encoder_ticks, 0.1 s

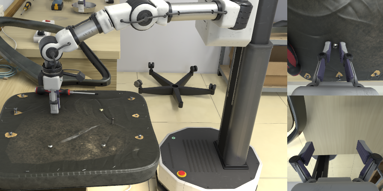R joints 127 0 67 0 -60 0, 680 -248 239, 0 0 -100, 0 -100 0, 96. L joints 99 17 32 -3 -66 163, 719 441 90, 0 0 -100, 3 100 0, 20. Torso joints 599. Camera 516 1561 767, -8 -87 -49, -100 6 5
3491,2048,2810,2047,1369,2049,96,3169,2242,2418,2018,1302,3898,20,599

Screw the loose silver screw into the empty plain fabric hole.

3491,2048,2809,2047,1368,2050,96,3163,2242,2409,2021,1297,3924,20,599
